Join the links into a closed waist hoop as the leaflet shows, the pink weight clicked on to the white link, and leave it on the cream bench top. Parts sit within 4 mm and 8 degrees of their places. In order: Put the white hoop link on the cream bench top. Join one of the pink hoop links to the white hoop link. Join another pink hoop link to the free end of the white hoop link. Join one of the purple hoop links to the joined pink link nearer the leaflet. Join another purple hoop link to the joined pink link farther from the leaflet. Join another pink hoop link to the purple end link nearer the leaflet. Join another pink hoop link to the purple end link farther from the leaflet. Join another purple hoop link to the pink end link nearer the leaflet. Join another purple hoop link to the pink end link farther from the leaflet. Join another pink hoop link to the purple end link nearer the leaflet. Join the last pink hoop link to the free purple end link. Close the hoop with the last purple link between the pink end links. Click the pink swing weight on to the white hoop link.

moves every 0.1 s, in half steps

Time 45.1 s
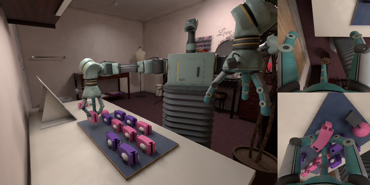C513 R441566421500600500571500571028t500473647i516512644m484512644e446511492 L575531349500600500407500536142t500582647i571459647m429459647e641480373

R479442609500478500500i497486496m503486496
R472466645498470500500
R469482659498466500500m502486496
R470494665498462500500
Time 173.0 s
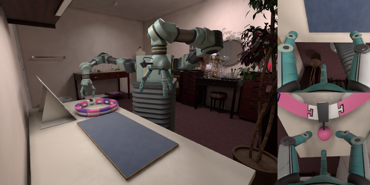C513 R389568543500600500400500492072t500457647i539522647m462522646e417489605 L523531395500600500407500536142t500582647i571459647m429459647e589480420

R502410502e511480505
R502434502
R502464500
hold
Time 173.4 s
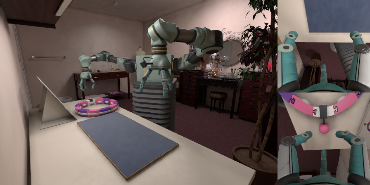C513 R389556543500600500400500492072t500457647i539522647m462522646e420486606 L523531395500600500407500536142t500582647i571459647m429459647e589480420

R502494502
hold
hold
hold
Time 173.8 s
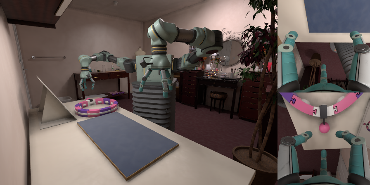C513 R389555543501600500400501492072t500457647i539522647m462522646e420486606 L523531395500600500407500536142t500582647i571459647m429459647e589480420

hold
hold
hold
hold
